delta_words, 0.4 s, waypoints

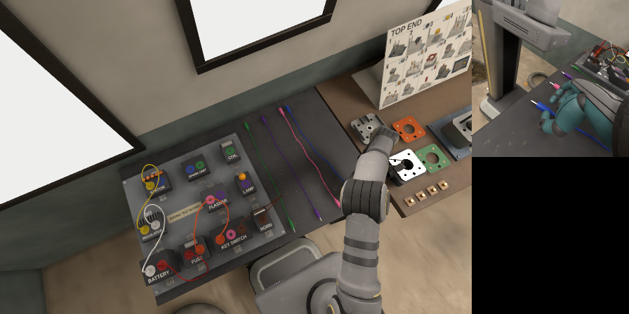R 360 891 200, 20 93 -31, -83 0 -55, 10, tips 15 24 91, 15 55 92, 5 36 62. Base. Camera 901, -6 93 36, 100 6 0

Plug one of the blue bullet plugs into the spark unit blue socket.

R right 2 down 14 near 2 tipaway 0 open 1t500500500i500500500m500500500 B500500500
